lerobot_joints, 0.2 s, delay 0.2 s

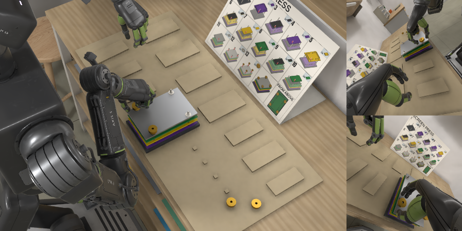R joints 19 -4 -61 120 -21 -115 55, 331 53 96, 0 1 -100, 100 -8 0, 38, tips 15 20 125, 24 73 125, 7 73 125, -10 41 63, -22 40 57. L joints 50 65 -54 101 102 -66 -51, 438 267 129, 0 0 -100, -25 97 -1, 30, tips 15 -25 125, 24 -69 126, 6 -70 126, -10 -40 66, -21 -39 60. Torso joints 450. Base. Camera 3 -709 1191, 30 50 -81, 85 -52 0
{"right_j1.pos": 19.2, "right_j2.pos": -4.0, "right_j3.pos": -61.4, "right_j4.pos": 120.0, "right_j5.pos": -20.8, "right_j6.pos": -115.2, "right_j7.pos": 55.2, "right_grip.pos": 40, "right_thumb_x.pos": 15.0, "right_thumb_y.pos": 19.8, "right_thumb_z.pos": 124.5, "right_index_x.pos": 23.5, "right_index_y.pos": 73.3, "right_index_z.pos": 125.1, "right_middle_x.pos": 6.8, "right_middle_y.pos": 73.3, "right_middle_z.pos": 125.1, "right_ring_x.pos": -9.9, "right_ring_y.pos": 40.8, "right_ring_z.pos": 62.9, "right_little_x.pos": -22.0, "right_little_y.pos": 40.0, "right_little_z.pos": 56.9, "left_j1.pos": 49.7, "left_j2.pos": 65.2, "left_j3.pos": -53.7, "left_j4.pos": 100.6, "left_j5.pos": 102.2, "left_j6.pos": -66.2, "left_j7.pos": -51.1, "left_grip.pos": 31, "left_thumb_x.pos": 15.3, "left_thumb_y.pos": -24.7, "left_thumb_z.pos": 124.7, "left_index_x.pos": 24.0, "left_index_y.pos": -69.5, "left_index_z.pos": 125.6, "left_middle_x.pos": 6.1, "left_middle_y.pos": -69.5, "left_middle_z.pos": 125.5, "left_ring_x.pos": -9.7, "left_ring_y.pos": -40.0, "left_ring_z.pos": 66.0, "left_little_x.pos": -21.2, "left_little_y.pos": -39.3, "left_little_z.pos": 59.7, "t1.pos": 449.8, "forward.pos": 0.0, "left.pos": 0.0, "turn_left.pos": 0.0}

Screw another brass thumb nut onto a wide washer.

{"right_j1.pos": 16.6, "right_j2.pos": -6.5, "right_j3.pos": -58.8, "right_j4.pos": 121.0, "right_j5.pos": -24.4, "right_j6.pos": -115.2, "right_j7.pos": 49.8, "right_grip.pos": 40, "right_thumb_x.pos": 14.6, "right_thumb_y.pos": 19.5, "right_thumb_z.pos": 124.5, "right_index_x.pos": 23.5, "right_index_y.pos": 73.3, "right_index_z.pos": 125.1, "right_middle_x.pos": 6.7, "right_middle_y.pos": 73.4, "right_middle_z.pos": 125.1, "right_ring_x.pos": -9.9, "right_ring_y.pos": 40.6, "right_ring_z.pos": 65.9, "right_little_x.pos": -21.7, "right_little_y.pos": 39.7, "right_little_z.pos": 58.0, "left_j1.pos": 49.6, "left_j2.pos": 65.3, "left_j3.pos": -53.7, "left_j4.pos": 100.6, "left_j5.pos": 102.3, "left_j6.pos": -66.1, "left_j7.pos": -51.1, "left_grip.pos": 30, "left_thumb_x.pos": 15.4, "left_thumb_y.pos": -25.3, "left_thumb_z.pos": 124.0, "left_index_x.pos": 24.2, "left_index_y.pos": -69.2, "left_index_z.pos": 125.8, "left_middle_x.pos": 6.0, "left_middle_y.pos": -69.7, "left_middle_z.pos": 125.6, "left_ring_x.pos": -9.7, "left_ring_y.pos": -40.0, "left_ring_z.pos": 66.1, "left_little_x.pos": -21.0, "left_little_y.pos": -39.3, "left_little_z.pos": 59.8, "t1.pos": 450.0, "forward.pos": 0.0, "left.pos": -0.1, "turn_left.pos": 0.0}
